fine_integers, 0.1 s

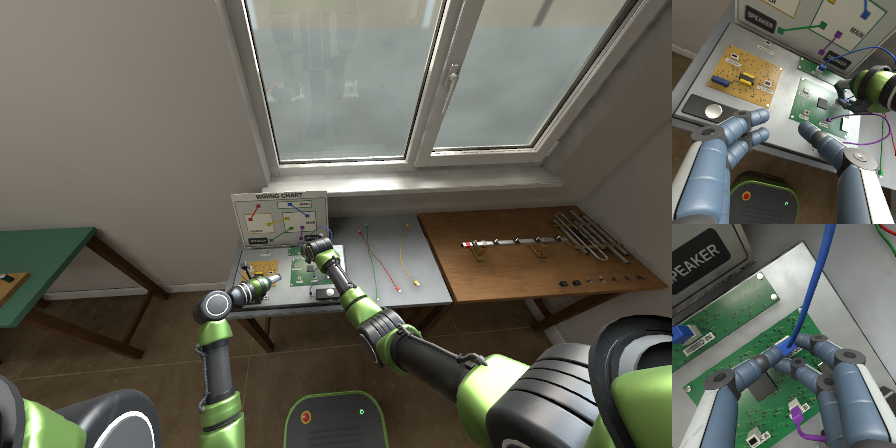R 662 23 822, 27 -25 -93, -50 -86 9, 0, tips 0 -9 142, 12 18 148, -12 -6 140. L 503 206 955, 62 -5 -78, 21 -95 23, 31, tips 0 24 145, 12 -24 147, -12 -23 146. Base. Camera 111 -4 1668, 67 -5 -74, -7 -100 0
66169,2253,82163,28299,-7303,4900,0,0,-899,14209,1151,1775,14788,-1151,-632,13977,50330,20584,95528,28012,4138,9589,3112,0,2450,14548,1152,-2425,14681,-1152,-2319,14621,0,0,0

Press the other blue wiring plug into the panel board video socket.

66357,2504,81889,28294,-7313,4870,0,0,1486,12793,1151,-1206,13414,-1152,-1431,13468,50360,20571,95520,28017,4135,9588,3140,0,2467,14553,1151,-2486,14691,-1152,-2264,14630,-3,-2,-1
